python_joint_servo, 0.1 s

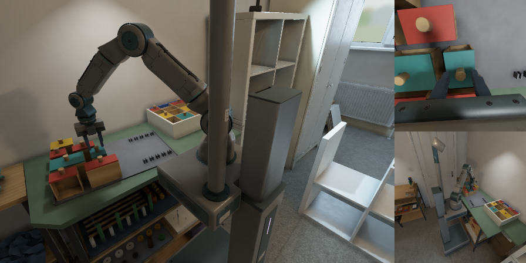R joints -37 40 0 94 0 46 46, 501 332 139, 0 0 -100, -16 -99 0, 42. Torso joints 611. Base. Camera -382 501 617, 65 -59 -48, -68 -74 -2
arm.servo_j([-0.644, 0.697, 0.002, 1.640, -0.002, 0.799, 0.810])
arm.gripper.move(0.042)
torso.move(0.611)
base.move(0.000, 0.000, 0.000)

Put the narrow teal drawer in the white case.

arm.servo_j([-0.644, 0.721, 0.002, 1.646, -0.002, 0.769, 0.811])
arm.gripper.move(0.039)
